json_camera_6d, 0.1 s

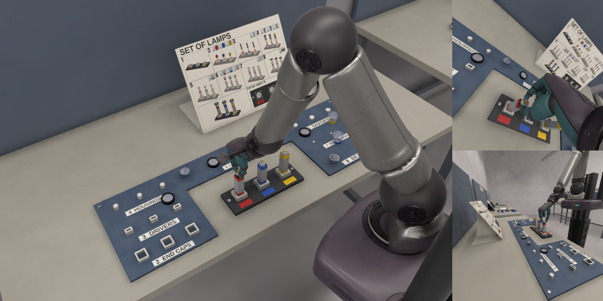R 34 55 1150, 4 71 70, -47 -60 64, 7, tips 16 31 125, 16 61 126, 7 44 65, -10 42 58, -21 41 53. Camera 962, -3 -71 -70
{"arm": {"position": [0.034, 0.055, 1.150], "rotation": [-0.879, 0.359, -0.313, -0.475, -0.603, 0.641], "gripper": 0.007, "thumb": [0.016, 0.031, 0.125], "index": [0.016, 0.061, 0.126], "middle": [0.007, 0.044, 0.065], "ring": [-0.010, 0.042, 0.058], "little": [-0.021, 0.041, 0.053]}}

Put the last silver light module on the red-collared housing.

{"arm": {"position": [0.035, 0.056, 1.150], "rotation": [-0.879, 0.364, -0.308, -0.475, -0.614, 0.630], "gripper": 0.000, "thumb": [0.016, 0.036, 0.123], "index": [0.016, 0.055, 0.124], "middle": [0.007, 0.044, 0.066], "ring": [-0.010, 0.042, 0.058], "little": [-0.021, 0.041, 0.053]}}
